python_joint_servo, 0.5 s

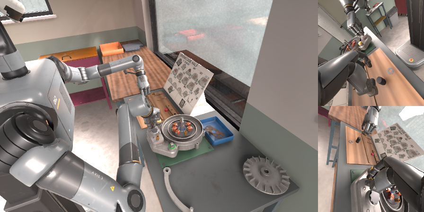R joints 31 28 -60 120 23 -74 28, 440 74 118, 2 -3 -100, 64 77 -1, 0, tips 21 37 123, 24 57 125, 6 47 122, -14 43 56. L joints 12 58 -5 94 95 -92 -77, 482 379 103, -1 1 -100, -1 100 1, 21, tips 17 -20 108, 26 -72 109, 6 -44 75, -13 -40 67. Torso joints 760. Base. Camera 286 -575 702, 24 78 -58, 93 -35 -8
right.servo_j([0.543, 0.484, -1.044, 2.100, 0.410, -1.286, 0.488])
right.gripper.move(0.000)
right.move_thumb(0.021, 0.037, 0.123)
right.move_index(0.024, 0.057, 0.125)
right.move_middle(0.006, 0.047, 0.122)
right.move_ring(-0.014, 0.043, 0.056)
left.servo_j([0.202, 1.012, -0.089, 1.635, 1.659, -1.597, -1.343])
left.gripper.move(0.021)
left.move_thumb(0.017, -0.020, 0.108)
left.move_index(0.026, -0.072, 0.109)
left.move_middle(0.006, -0.044, 0.075)
left.move_ring(-0.013, -0.040, 0.067)
torso.move(0.760)
base.move(0.000, 0.000, 0.000)

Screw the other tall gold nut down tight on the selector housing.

right.servo_j([0.510, 0.433, -1.064, 2.098, 0.264, -1.368, 0.649])
right.move_thumb(0.023, 0.069, 0.106)
right.move_index(0.022, 0.034, 0.115)
right.move_middle(0.006, 0.037, 0.115)
right.move_ring(-0.013, 0.043, 0.056)
left.servo_j([0.194, 1.015, -0.084, 1.646, 1.660, -1.595, -1.339])
left.move_middle(0.006, -0.044, 0.074)
left.move_ring(-0.013, -0.040, 0.066)
